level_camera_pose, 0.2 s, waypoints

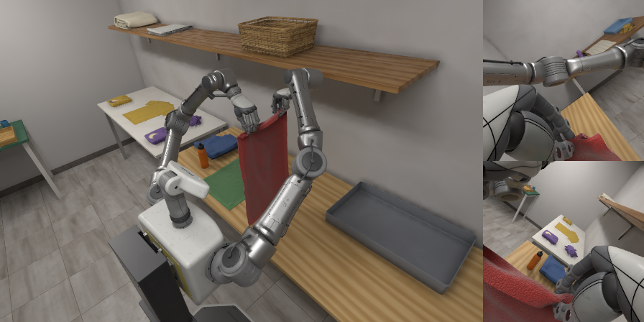R 121 541 1089, -11 98 13, -64 -17 75, 1, tips 18 47 131, 26 64 135, 6 65 135, -12 59 131. L -23 540 967, 11 98 -14, -64 18 75, 0, tips 18 -47 132, 25 -63 135, 6 -62 135, -11 -58 132. Base. Camera 1131, -5 58 81, 100 9 0
R530635522489598513436483575001t500500500i500500500m500500500r500500500 L494635492511598486436518575000t500500500i500500500m500500500r500500500 B500500500

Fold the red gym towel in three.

R533643519489598513436483575000t502521490i496483493m500490496r500501500 L497642489t502477489i497519492m500508496r500501500 B500499500
